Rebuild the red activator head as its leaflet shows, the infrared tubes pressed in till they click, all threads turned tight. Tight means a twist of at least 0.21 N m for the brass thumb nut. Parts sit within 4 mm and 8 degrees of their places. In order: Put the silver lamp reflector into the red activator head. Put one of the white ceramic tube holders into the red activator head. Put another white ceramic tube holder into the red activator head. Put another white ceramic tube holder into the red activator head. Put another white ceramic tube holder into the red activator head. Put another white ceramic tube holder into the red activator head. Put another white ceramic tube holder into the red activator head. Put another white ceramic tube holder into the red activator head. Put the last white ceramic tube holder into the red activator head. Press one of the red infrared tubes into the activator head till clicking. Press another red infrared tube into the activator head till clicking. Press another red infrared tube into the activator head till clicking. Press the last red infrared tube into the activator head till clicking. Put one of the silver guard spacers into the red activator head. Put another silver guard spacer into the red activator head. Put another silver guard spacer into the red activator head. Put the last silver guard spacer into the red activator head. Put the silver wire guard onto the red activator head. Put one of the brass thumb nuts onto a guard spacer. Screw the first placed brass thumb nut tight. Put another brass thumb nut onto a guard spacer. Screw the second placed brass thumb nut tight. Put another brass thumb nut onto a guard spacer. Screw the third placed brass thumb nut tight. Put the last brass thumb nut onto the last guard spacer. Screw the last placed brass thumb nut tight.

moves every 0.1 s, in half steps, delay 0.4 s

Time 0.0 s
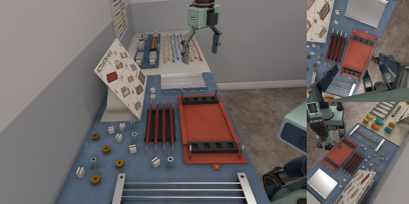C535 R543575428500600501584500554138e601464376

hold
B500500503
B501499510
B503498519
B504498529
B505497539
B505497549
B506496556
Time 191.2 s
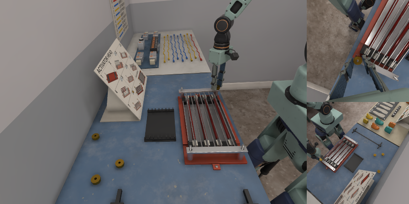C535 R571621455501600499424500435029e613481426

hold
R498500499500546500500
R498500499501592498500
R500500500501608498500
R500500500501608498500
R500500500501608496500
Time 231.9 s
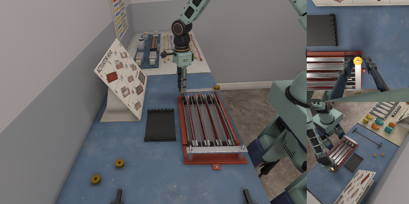C535 R528621457500600500459500591040e576487422

R500500500500392500500
R500502500499390502500
R498502499497390501500
R500500500500392500500
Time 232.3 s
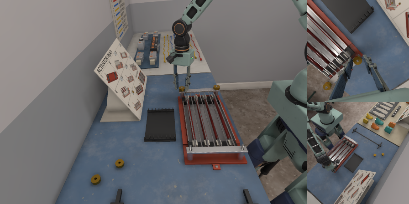C535 R528621457500600500405500531040e583489427

R500500500500392500500
R501500498499398502500
R500500500499436502500
hold
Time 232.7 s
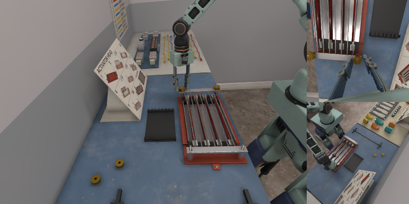C535 R528621457500600500413500450040e589493433

hold
R502500501500502500480
hold
R500500500
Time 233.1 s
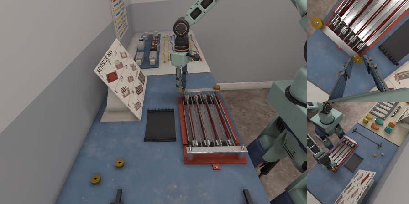C535 R528621457500600500447500415040e592495436

hold
hold
hold
hold
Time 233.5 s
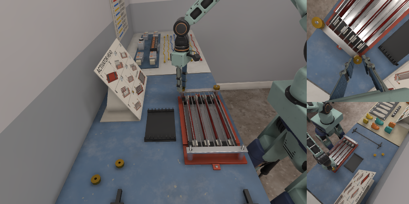C535 R528621457500600500447500415029e592495436

hold
R498500499500544500500e493496495
R498500499500588500500
R499500497500604500500
R499500497498604499500
R499500497499606497500
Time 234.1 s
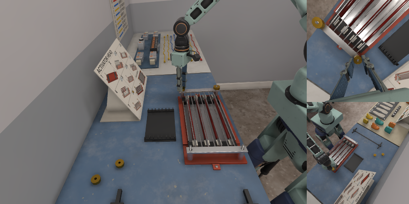C535 R528621457500600500443500418029e592495436

R497500497501604498500
R497500497501604498500
R496500499501606498500
R496500499501606498500
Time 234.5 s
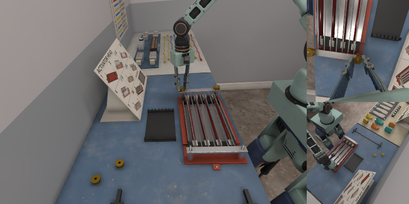C535 R528621457499600500402499482029e586491431

R496500499501606498500
R496500499500606500500
R496500499500604500500
R496500500498604499500
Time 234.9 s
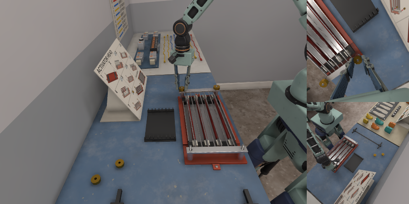C535 R529621457499600500418499557029e580488425

R496500500498604499500
R496500500501606498500
R496500500501606498500
R496500500500606500500
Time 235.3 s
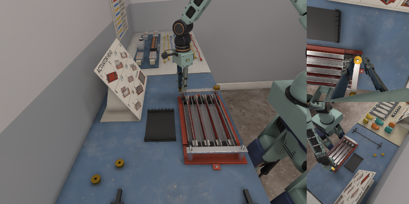C535 R529621457499600501475499597029e575486420

R496500500500606500500
R495500502500604500500
R497500503501604498500
R497500503503604499500e475504475
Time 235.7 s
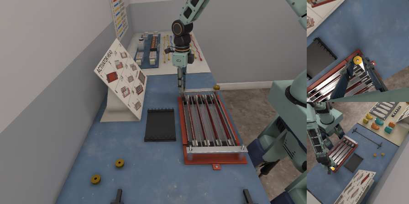C535 R529621457500600500551500586029e569486415

R497500503503606499500
R497500503501606498500
R497498503501598498500
R497498503503564499500
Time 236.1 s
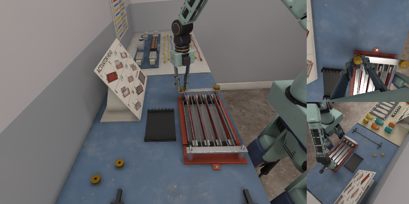C535 R528621457500600499599500514029e562486408

R497498501502526501500
hold
hold
R497498501500502500510
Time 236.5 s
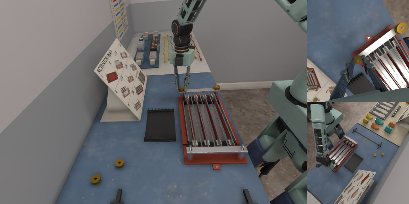C535 R528621457501600500584499446031e557488403

hold
hold
hold
R500492500
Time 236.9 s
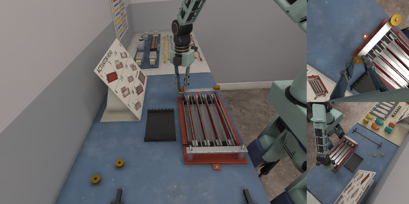C535 R528621457500600500581500442031e556488403

R500478500
R491466486500496500500
R474462462500486500500
R456468442500478500500
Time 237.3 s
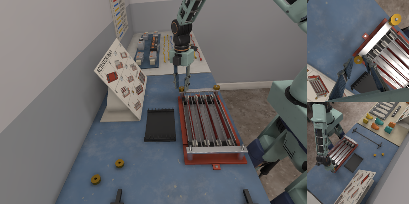C535 R528621457500600500581500441041e557488403

R446484425500472500500
R439496416500468500500
R436500412500466500500
R439500416500466500500
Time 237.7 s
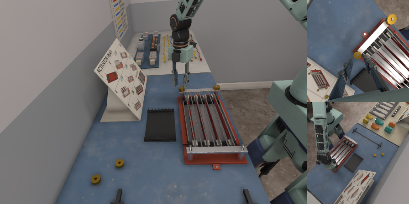C535 R524614452500600500585500447041e558483397

R437500415498468499500
R439500416498468499500
R438500413500468500500
R439500416500468500500
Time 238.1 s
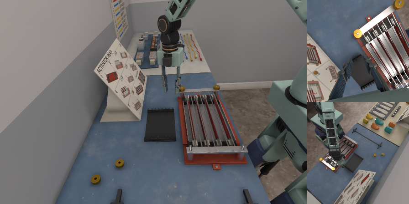C535 R511613434500600501595500468041e555482387

R437500415499468502500
R437502415499466502500
R437500415500468500500
R438500413500468500500
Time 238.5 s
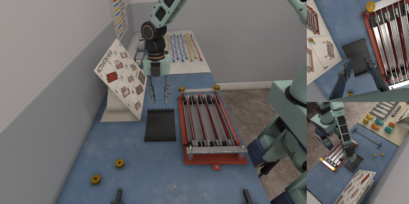C535 R497612415501600501600499492041e551483379

R438500413497468501500
R438500413497466501500
R438500417500466500500
R439502416500468500500
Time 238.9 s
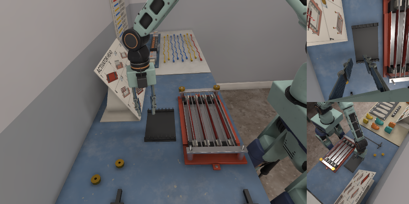C535 R485612399500600501599499514041e547486374

R437500415499468502500
R438500413499468502500
R439500416499468502500
R437506415499468502500
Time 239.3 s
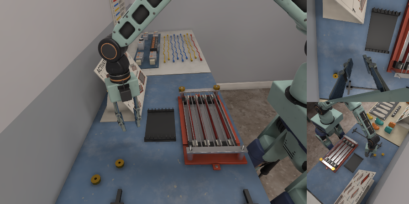C535 R469612378501600501591499541041e540495365

R440516418499470502500
R448536430499474502500
R460558448499480502500
R478564470499488502500
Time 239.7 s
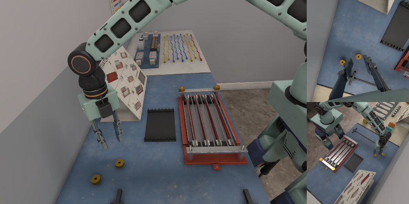C535 R457612361501600501580499560041e535502360

R490552487499494502500
R497532497
R500514500
hold
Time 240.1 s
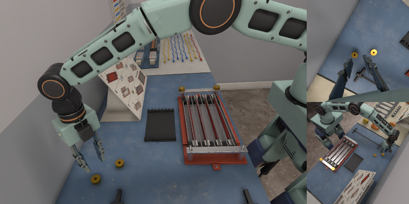C535 R446620346501600501567499575041e528520354

hold
R495514502498500499500
R492530503
R494538504
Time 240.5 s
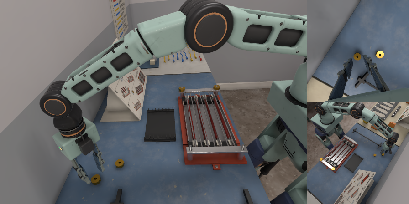C535 R445628344500600501565500576041e526525353

R497534501
R500522500
hold
hold
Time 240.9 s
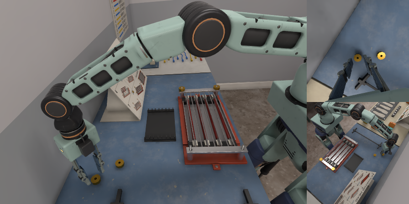C535 R444632345501600500565500576041e525531354

R500500500500498500480
R500500500
R502500501500500500500
hold
